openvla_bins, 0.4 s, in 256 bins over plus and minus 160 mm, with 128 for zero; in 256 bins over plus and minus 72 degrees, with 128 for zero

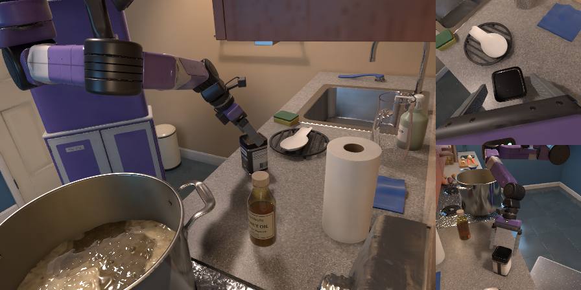R 107 -34 1025, 58 61 53, 35 41 -84, 102. Camera 588, -10 -88 -46

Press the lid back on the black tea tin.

99 80 94 128 128 128 235
